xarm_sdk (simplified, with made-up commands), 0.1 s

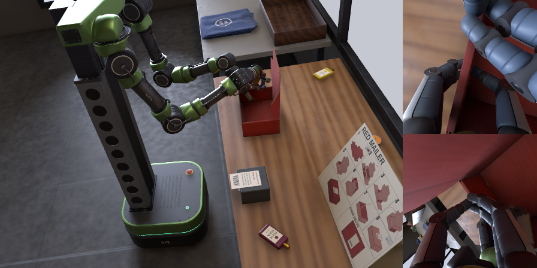R 618 93 101, 31 44 -84, -49 -69 -54, 0, tips 0 -4 144, 12 3 146, -12 6 145. L 565 92 31, 43 17 -89, 17 -98 -11, 3, tips 0 9 141, 12 -10 145, -12 -12 145. Base. Camera 518 -1466 1235, -11 74 -67, 99 2 -15
right.set_servo_cartesian([618.4, 92.7, 100.7, -147.5, -0.1, -35.2])
right.set_gripper_position(0)
right.move_thumb(0.0, -3.8, 143.8)
right.move_index(11.5, 3.4, 146.0)
right.move_middle(-11.5, 5.8, 145.4)
left.set_servo_cartesian([565.3, 91.7, 31.3, -172.9, -26.6, 6.8])
left.set_gripper_position(19)
left.move_thumb(0.0, 8.7, 141.4)
left.move_index(11.5, -10.1, 144.6)
left.move_middle(-11.5, -12.3, 144.7)
base.move(0.0, 0.0, 0.0)

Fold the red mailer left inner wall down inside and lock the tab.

right.set_servo_cartesian([618.3, 89.7, 86.3, -147.4, 0.0, -35.3])
right.move_thumb(0.0, -4.0, 143.9)
right.move_index(11.5, 2.8, 145.6)
right.move_middle(-11.5, 5.0, 145.5)
left.set_servo_cartesian([564.2, 91.5, 24.9, -171.8, -26.0, 6.8])
left.set_gripper_position(1)
left.move_thumb(0.0, -8.1, 133.6)
left.move_index(11.5, 10.4, 133.5)
left.move_middle(-11.5, 9.8, 132.7)
